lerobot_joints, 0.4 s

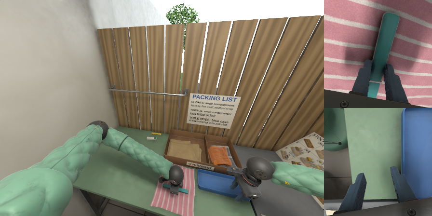R joints 86 67 -110 132 -103 65 -34, 524 -266 188, -3 18 -98, 98 17 0, 42. L joints 73 32 -115 118 -132 70 10, 556 36 22, 17 0 -98, 98 0 17, 22. Torso joints 832. Base. Camera 152 19 821, 86 22 -46, 25 -97 0
{"right_j1.pos": 85.7, "right_j2.pos": 67.3, "right_j3.pos": -110.2, "right_j4.pos": 132.3, "right_j5.pos": -102.7, "right_j6.pos": 64.8, "right_j7.pos": -34.1, "right_grip.pos": 38, "left_j1.pos": 73.3, "left_j2.pos": 31.7, "left_j3.pos": -115.0, "left_j4.pos": 118.2, "left_j5.pos": -131.6, "left_j6.pos": 70.0, "left_j7.pos": 9.6, "left_grip.pos": 20, "t1.pos": 831.8, "forward.pos": 0.0, "left.pos": 0.0, "turn_left.pos": 0.0}

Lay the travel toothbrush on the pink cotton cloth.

{"right_j1.pos": 85.7, "right_j2.pos": 67.3, "right_j3.pos": -110.2, "right_j4.pos": 132.3, "right_j5.pos": -102.7, "right_j6.pos": 64.8, "right_j7.pos": -34.1, "right_grip.pos": 38, "left_j1.pos": 73.4, "left_j2.pos": 31.6, "left_j3.pos": -115.1, "left_j4.pos": 118.1, "left_j5.pos": -131.3, "left_j6.pos": 70.2, "left_j7.pos": 9.3, "left_grip.pos": 33, "t1.pos": 831.9, "forward.pos": 0.2, "left.pos": -0.2, "turn_left.pos": 0.0}
